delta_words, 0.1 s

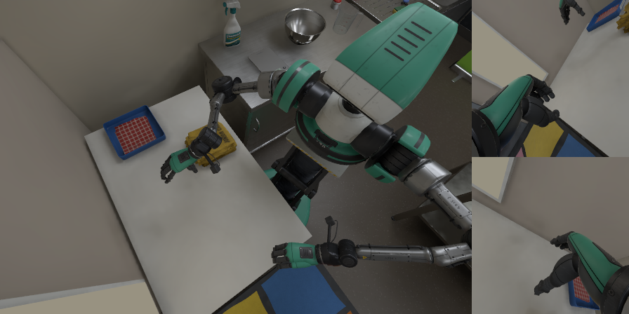R -170 839 320, -16 99 -6, -90 -17 -41, 96, tips 15 -12 123, 21 104 125, 4 106 125, -12 106 122, -28 104 102. L 205 874 43, -35 93 -10, 93 34 -9, 27, tips 15 -25 124, 21 -68 126, 4 -68 125, -13 -69 122, -28 -70 109. Base. Camera 1916, 5 90 43, 100 -5 0

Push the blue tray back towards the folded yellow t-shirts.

done
